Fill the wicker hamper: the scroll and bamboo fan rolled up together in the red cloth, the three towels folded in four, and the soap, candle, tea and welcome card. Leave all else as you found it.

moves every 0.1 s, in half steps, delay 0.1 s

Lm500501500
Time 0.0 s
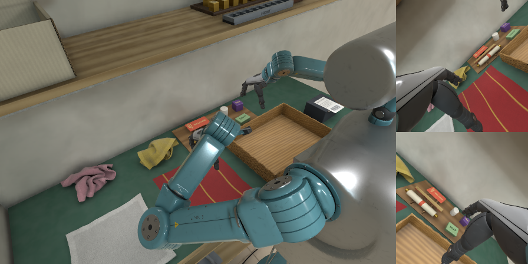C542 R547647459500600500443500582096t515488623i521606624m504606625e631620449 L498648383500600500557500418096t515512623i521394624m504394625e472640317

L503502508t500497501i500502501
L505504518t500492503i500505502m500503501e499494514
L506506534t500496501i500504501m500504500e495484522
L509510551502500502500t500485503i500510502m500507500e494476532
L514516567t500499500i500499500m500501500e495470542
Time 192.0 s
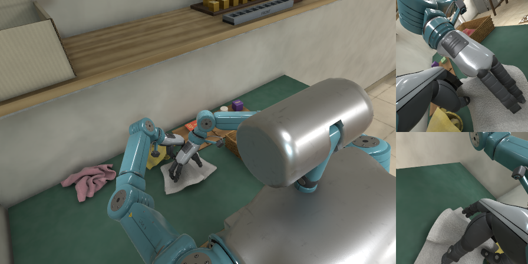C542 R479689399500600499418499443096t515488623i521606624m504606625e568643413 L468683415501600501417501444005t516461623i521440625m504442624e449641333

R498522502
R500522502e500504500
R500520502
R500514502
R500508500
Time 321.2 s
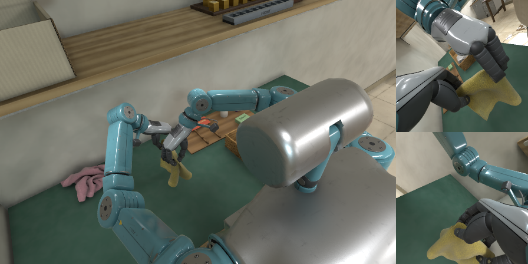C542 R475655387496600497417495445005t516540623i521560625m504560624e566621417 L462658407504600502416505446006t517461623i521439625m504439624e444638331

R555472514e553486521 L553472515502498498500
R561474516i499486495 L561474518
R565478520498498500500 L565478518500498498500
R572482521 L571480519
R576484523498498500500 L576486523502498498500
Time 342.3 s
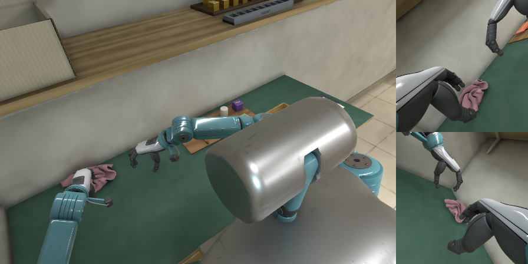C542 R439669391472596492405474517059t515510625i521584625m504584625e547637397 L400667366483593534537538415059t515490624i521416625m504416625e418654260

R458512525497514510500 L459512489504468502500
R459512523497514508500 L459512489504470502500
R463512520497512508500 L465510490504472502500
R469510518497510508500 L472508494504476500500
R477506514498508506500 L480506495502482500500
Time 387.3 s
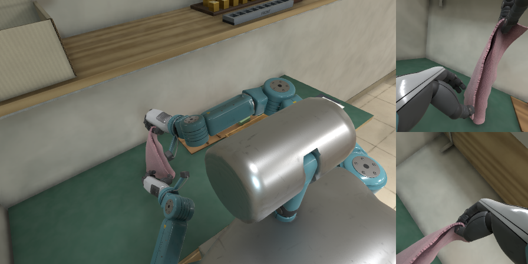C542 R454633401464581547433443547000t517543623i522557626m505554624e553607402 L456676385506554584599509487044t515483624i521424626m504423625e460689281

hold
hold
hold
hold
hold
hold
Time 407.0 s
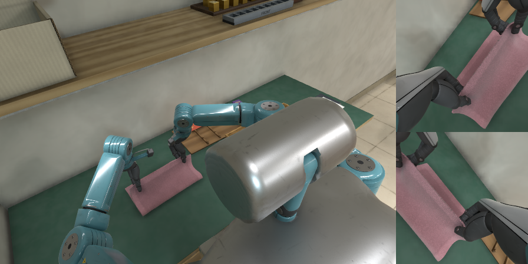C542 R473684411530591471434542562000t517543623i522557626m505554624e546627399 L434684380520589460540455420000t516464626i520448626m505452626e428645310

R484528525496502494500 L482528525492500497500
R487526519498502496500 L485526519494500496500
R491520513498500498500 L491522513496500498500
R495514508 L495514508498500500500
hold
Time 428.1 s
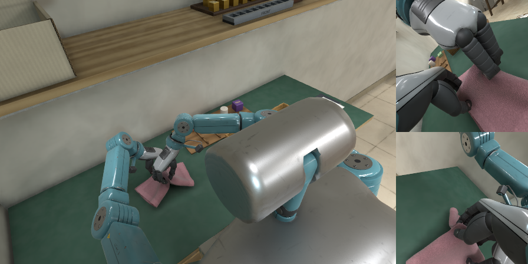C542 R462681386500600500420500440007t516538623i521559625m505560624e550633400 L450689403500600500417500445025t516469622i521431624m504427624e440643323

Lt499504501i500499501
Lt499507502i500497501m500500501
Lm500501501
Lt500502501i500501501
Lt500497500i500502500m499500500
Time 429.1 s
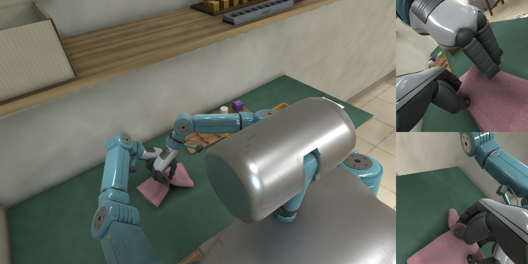C542 R462681386500600500420500440007t516538623i521559625m505560624e550633400 L450690403500600500417500445013t516463622i521438624m504433624e440643323

hold
Lt500493498m500503500
Lt500491497i499507498m500504499
hold
hold
Li500507498m500503499
hold
hold
Lt501490497
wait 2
R500494498 L500492498t501487496i499509497m500504499
R502486496 L500482496t501487495i499510497
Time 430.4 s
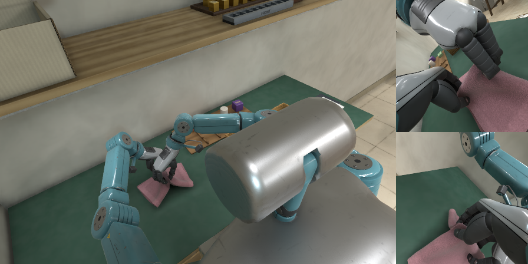C542 R462681386500600500420500440007t516538623i521559625m505560624e550633400 L450690403500600500417500444008t516462623i521439624m504437624e440643323

R501478492 L500470494t501486495m500505499e484488493
R503470490 L501460492i500511497
R505462486 L503450488500498500500
R507456484 L505444486i500511496m501505498
R509454479500502500500e511468509 L505442482500498500500t501485494i500511496
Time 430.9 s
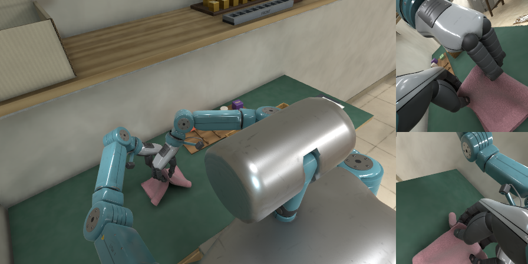C542 R462673383500600500420500440007t516538623i521559625m505560624e551629402 L450679401500600500417500444007t516462623i521440625m504438625e435641320

R511452477e513468509 L507442480498498500500
R512452475498502502500 L511442477498498502500
R514450475496502502500 L512442475498498504500i499511496
R516452473496502504500 L514446471496500504500
R518452469496502506500 L514448469494500506500
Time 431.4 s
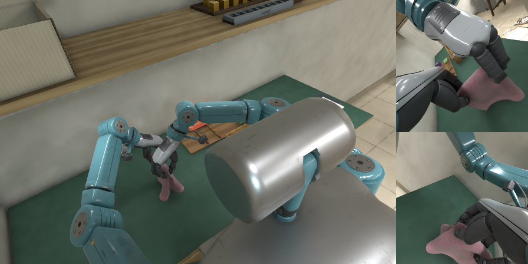C542 R466660377498600499419498441007t516538623i521559625m505560624e555623404 L453664395497600499418498442007t516462623i521440625m505439624e430637317

R520456467493502509500 L518452467493500509500
R520460465491500511500 L518454467491500511500
R518464467491500513500 L518462467491500513500
R516472471491500515500 L516470469489500515500
R513480477491500513500 L512480475491500513500
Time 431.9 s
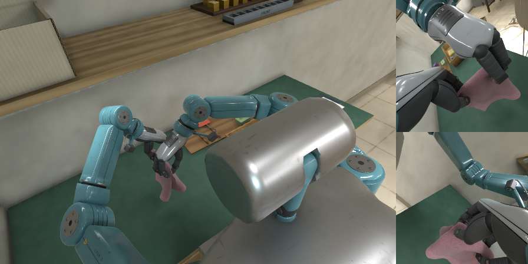C542 R470649368489599492419486443006t516538623i521560625m505560624e561622406 L457652386488599492419486443007t516462623i521440625m505439624e428632317

R509488485493500509500t501515495 L509486485493500509500
R503494492 L503494492
R502498496498500502500
Ri499488496
hold
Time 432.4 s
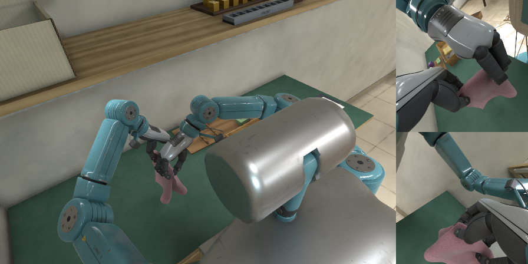C542 R472647364483598488420479444006t516539623i521560625m505560624e564623407 L458650383483598488420479443007t516462623i521441625m505439624e428630317

Rm500495498
hold
hold
hold
hold
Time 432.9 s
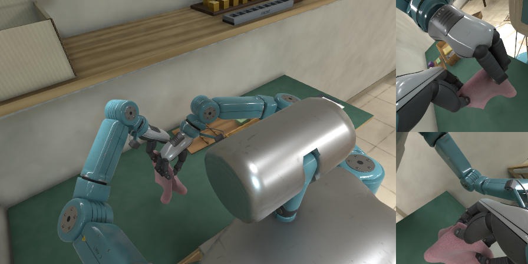C542 R472647364483598488420479444006t516539623i521560625m505560624e564623407 L458650383483598488420479443007t516462623i521441625m505439624e428630317

hold
hold
hold
hold
hold
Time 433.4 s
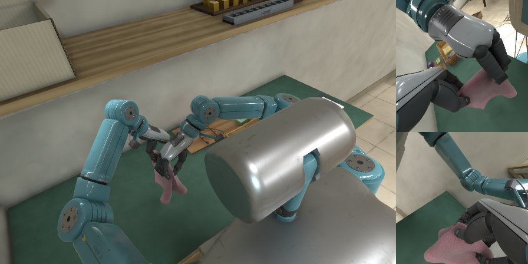C542 R472647364483598488420479444006t516539623i521560625m505560624e564623407 L458650383483598488420479444007t516462623i521441625m505439624e428630317

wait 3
B500498500
B500492500
B501483500
B502473500
B502463500
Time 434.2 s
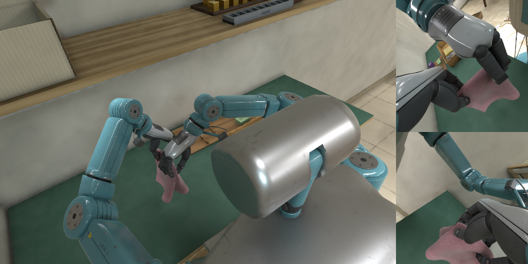C542 R477647368483598488420479444006t516539623i521560625m505560624e569623411 L463650387483598488420479443007t516462623i521441625m505439624e434630321

B502455500
B503448500
B503442500
B503438500
B503435500
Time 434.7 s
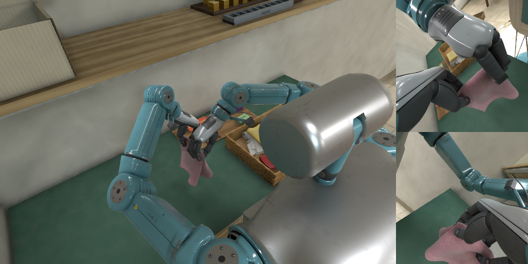C542 R501647386483598488420479444006t516539623i521560625m505560624e592623429 L487650405483598488420479443007t516462623i521441625m505439624e457630339

B503433500
B504433500
B504435500
B503439500
B502443500
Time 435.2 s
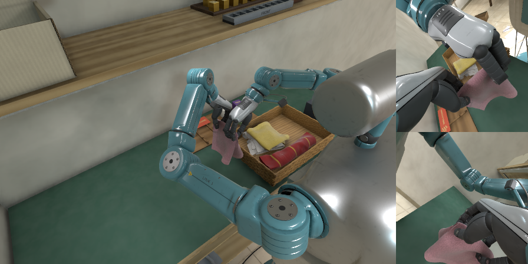C542 R527647406483598488420479444006t516539623i521560625m505560624e616623447 L513650425483598488420479444007t516462623i521441625m505439624e481630357

B502449500
B503456500
B502465499
B501474500
B501483500
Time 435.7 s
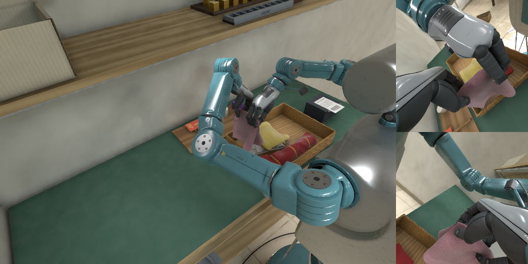C542 R547647421483598488420479444006t516539623i521560625m505560624e638623463 L533650440483598488420479444007t516462623i521441625m505439624e502630373

hold
hold
hold
hold
hold
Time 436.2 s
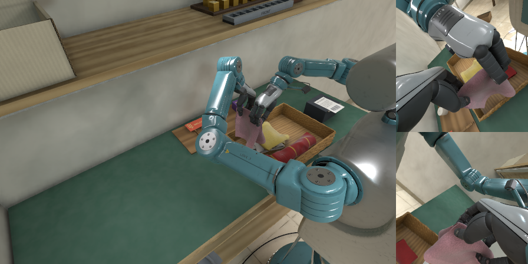C542 R549647423483598488420479444006t516539623i521560625m505560624e641623465 L535650441483598488420479444007t516462623i521441625m505439624e505630375

R500500502
hold
hold
hold
hold
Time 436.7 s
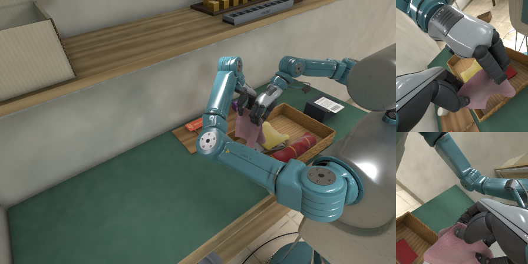C542 R549647423483598488420479444006t516539623i521560625m505560624e641623465 L535650441483598488420479444007t516462623i521441625m505439624e506630375

hold
hold
hold
hold
hold
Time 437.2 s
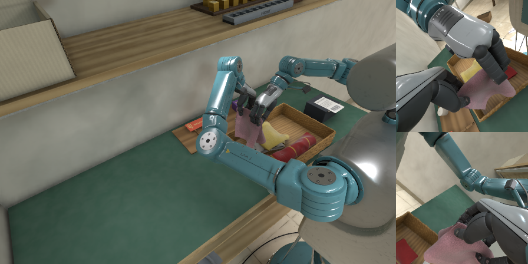C542 R549647423483598488420479444006t516539623i521560625m505560624e641623465 L535650441483598488420479444007t516462623i521441625m505439624e506630375

R502502500498500502500 L502502502498500502500
R504504502496500504500 L504504502496500504500
R506510506495500508500 L506508504495500508500
R511514507493500511500 L508512505493502511500
R515518509491502513500 L513516509491502513500
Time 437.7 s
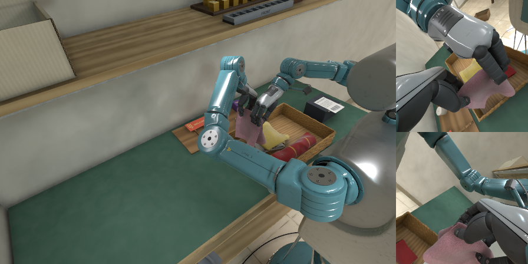C542 R550649424478596484421473445006t516539623i521560625m505560625e645627466 L536651442478596484421473445007t516462623i521441625m505439624e508629378

R517520511491502513500i499487495 L517520511491500513500
R519522513491500515500 L521522513491500515500e521486521
R521524515491500513500 L521522515491500515500e519476519
R525526516493500512500 L523524517493500512500e521474521
R525528516493500512500 L525528516493500511500e523480521
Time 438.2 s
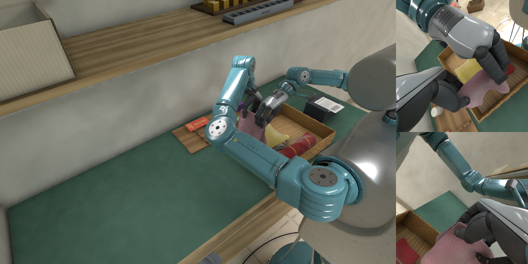C542 R555655427467591477425459448006t516539623i521560625m505560625e656637465 L541657445466591477425459448007t516462623i521441625m505439624e513624384

R527526518495500508500m500494498 L527526518495500508500e528488522
R527524518494500506500 L529522520496500506500
R529520520 L529518520
R529518520 L529518518498500502500
R527512518t502515494 L527514518
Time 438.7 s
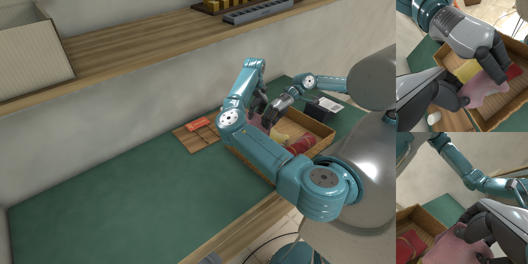C542 R561660432462589474427454450006t516539623i521560625m505560625e665643464 L547662449462589474427454449007t516462623i521441624m505439624e519623388

R523510515 L525510516
R517506511 L517506511
R511504507 L511504507t501484494
R506502504498500502500
L502502502
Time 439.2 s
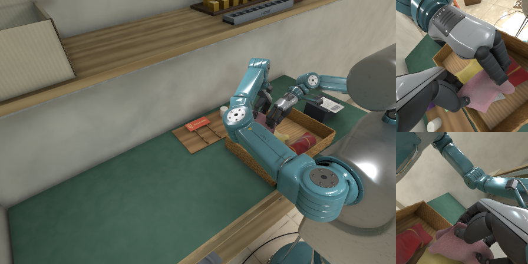C542 R566662435461588473427453450006t516539623i521560625m505560625e671644463 L552665453462588473427453450007t516462623i521441624m505439624e526624392

R500500500500500500500
Lm500504499
hold
hold
R504502502 L504500502
R506502506 L506502504e504490504
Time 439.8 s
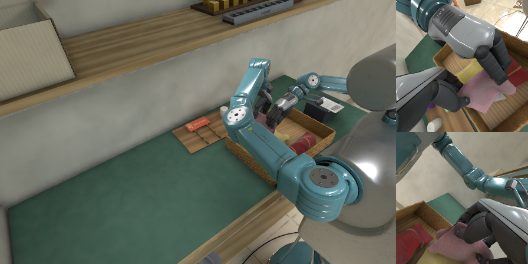C542 R566662435461588473427453450006t516540623i521560625m505560625e671644463 L552665453462588473427453450007t516462623i521441624m504440624e526624392

R513504509 L512504507e511486507
R517506511 L517506511e514486507
R521510513 L521508515e521486511
R523510515 L523510515e523486511
R523512517 L523510517e527484510
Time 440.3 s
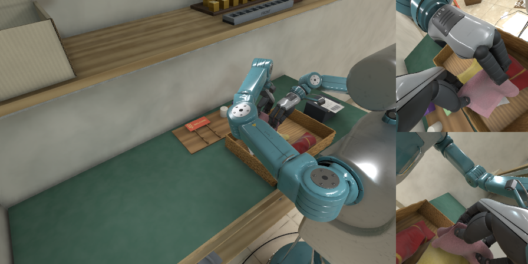C542 R570664438461588473427453450006t516540623i521560625m505560625e676645461 L556666456462588473428453450007t516462623i521441624m504440624e530620394

R523514517 L523512517e527486510
R523514517 L523514517e529496510
R521516515500500498500 L523516515502500498500e525504510
R519514513502500498500 L519514513
R517512509 L517512509i499511496
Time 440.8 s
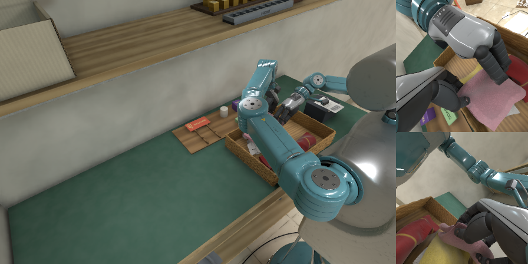C542 R576667442462589474427454450006t516539623i521560625m505560625e681645460 L563670460462589474427454449007t516462623i521441625m504439624e537619397

R512510507 L511510507
R507506508 L508506505
R502502504 L504504504
hold
L500500500
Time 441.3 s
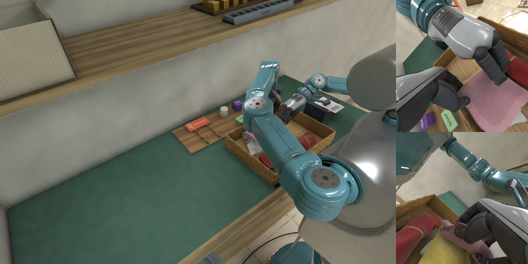C542 R579669443462589474427454450006t516539623i521560625m505560625e682645459 L565672461462589474427454449007t516462623i520441625m504439624e540620398

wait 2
R500500500
R502502502 L502502502
R506504504 L504504504
R508508505500500498500 L508508505502500498500
R512510507502500498500 L512510507
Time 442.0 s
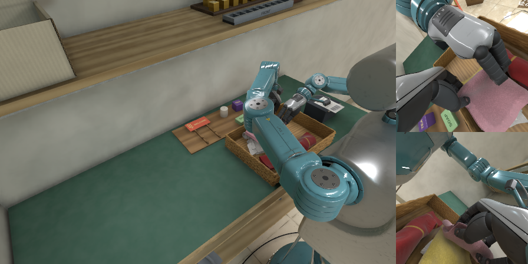C542 R579670444462589474427454450006t516539623i521560625m505560625e683645459 L565672462463589474427454449007t516462623i520441625m504439624e541620398

R515514509 L515514509
R517516511502500498500 L517516511500500498500
R517518513 L519516513502502498500
R517518513502500496500 L517516513504500496500
R515516509502500496500 L515516509
